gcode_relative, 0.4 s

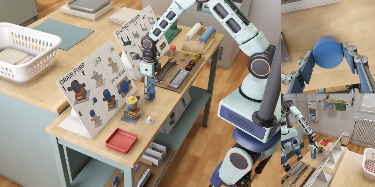R 507 147 56, -1 0 -100, 40 -92 0, 58. Camera -443 1108 1051, 58 -55 -60, -69 -73 0

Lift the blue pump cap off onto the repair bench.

G91 G1 X-0.3 Y-0.3 Z-18.8 A-0.3 B-0.2 C-4.8 S48.9
